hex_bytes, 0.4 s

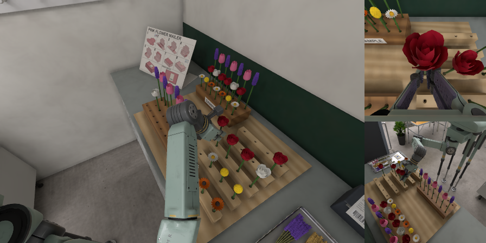R 132 505 392, 56 77 31, 48 0 -88, 5. Base. Camera 645, -2 74 68, 100 2 0

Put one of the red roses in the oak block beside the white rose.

84376D5C4800800800F56800800800
